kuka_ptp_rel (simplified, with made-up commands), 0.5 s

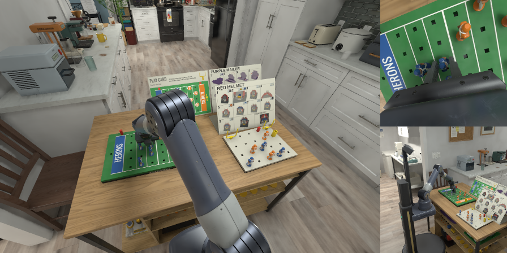R joints -23 53 73 -14 36 34, 625 207 63, 35 0 -93, -1 -100 0, 29. Torso joints 476. Base. Head -14 44. Camera 21 134 726, 70 -18 -69, -25 -97 0

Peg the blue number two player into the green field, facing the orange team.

PTP_REL {A1 2.49, A2 -8.37, A3 3.80, A4 3.49, A5 4.47, A6 -6.10}
